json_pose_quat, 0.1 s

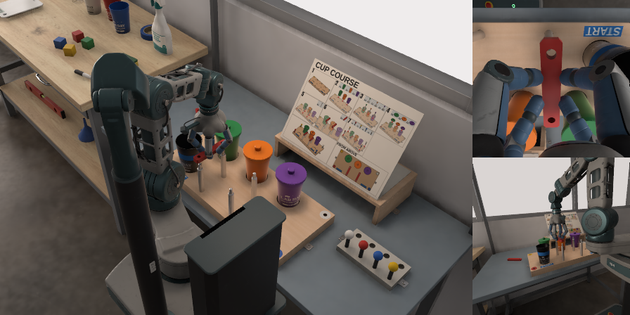R 305 -310 154, 1 0 -100, 71 -71 1, 34, tips 0 -26 156, 27 0 156, 0 27 156, -26 0 156. Base. Camera -644 438 1226, 55 -49 -68, -67 -74 0
{"arm": {"position": [0.305, -0.310, 0.154], "rotation": [0.002, 0.923, 0.384, 0.005], "gripper": 0.034, "thumb": [0.000, -0.026, 0.156], "index": [0.027, 0.000, 0.156], "middle": [0.000, 0.027, 0.156], "ring": [-0.026, 0.000, 0.156]}, "base": [0.000, 0.000, 0.000]}

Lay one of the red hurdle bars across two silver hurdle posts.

{"arm": {"position": [0.300, -0.310, 0.152], "rotation": [-0.001, 0.924, 0.383, 0.002], "gripper": 0.019, "thumb": [0.000, -0.016, 0.152], "index": [0.008, 0.000, 0.148], "middle": [0.002, 0.009, 0.148], "ring": [-0.008, 0.000, 0.148]}}
